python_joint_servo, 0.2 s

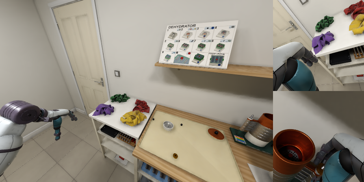R joints 65 63 -32 52 66 -61 -7, 750 -829 221, 4 -1 -100, 96 -26 4, 35, tips 22 32 153, 34 84 155, 10 92 156. L joints -9 46 43 131 53 -91 15, 419 552 211, 0 0 -100, -98 -18 0, 119, tips 21 14 152, 30 -130 154, 6 -130 154. Torso joints 555. Base. Camera 135 23 684, 86 22 -47, 25 -97 0
right.servo_j([1.141, 1.092, -0.560, 0.901, 1.145, -1.066, -0.121])
right.gripper.move(0.035)
right.move_thumb(0.022, 0.032, 0.153)
right.move_index(0.034, 0.084, 0.155)
right.move_middle(0.010, 0.092, 0.156)
left.servo_j([-0.162, 0.801, 0.749, 2.290, 0.924, -1.590, 0.256])
left.gripper.move(0.119)
left.move_thumb(0.021, 0.014, 0.152)
left.move_index(0.030, -0.130, 0.154)
left.move_middle(0.006, -0.130, 0.154)
torso.move(0.555)
base.move(0.000, 0.000, 0.000)

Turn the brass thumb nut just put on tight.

right.servo_j([1.181, 1.073, -0.555, 0.813, 1.151, -1.069, -0.193])
right.gripper.move(0.031)
right.move_thumb(0.021, 0.032, 0.153)
right.move_index(0.034, 0.083, 0.154)
right.move_middle(0.009, 0.082, 0.154)
left.servo_j([-0.163, 0.801, 0.750, 2.293, 0.924, -1.592, 0.257])
